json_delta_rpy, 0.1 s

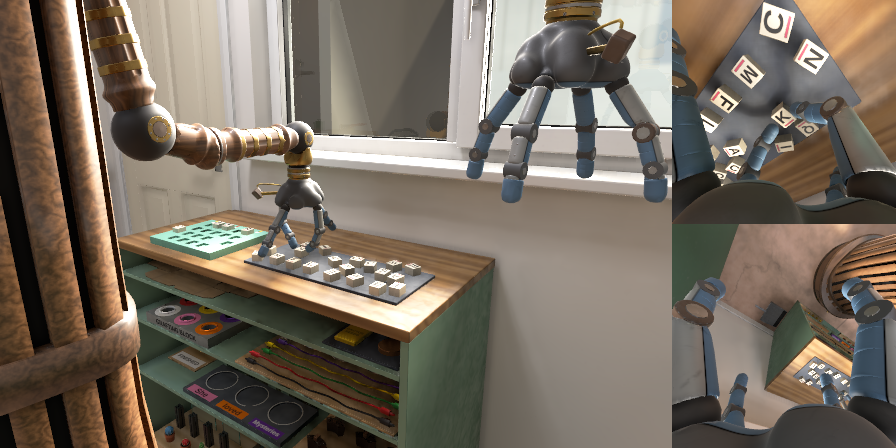R 415 -417 319, 0 0 -100, 0 100 0, 195, tips 0 -110 179, 109 0 179, 0 109 179, -109 0 179. L 559 275 41, 0 0 -100, -19 98 0, 31, tips 0 25 179, 146 0 157, 0 -25 179, -143 0 160. Base. Camera -180 -648 419, 66 70 -26, 73 -69 -1

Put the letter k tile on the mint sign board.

{"left": {"position": {"x": 0.8, "y": 0.4, "z": -2.3}, "grip": 0.14, "thumb": {"thumb_x": 0.0, "thumb_y": -2.9, "thumb_z": -0.2}, "middle": {"middle_x": 0.0, "middle_y": 3.0, "middle_z": -0.1}}}
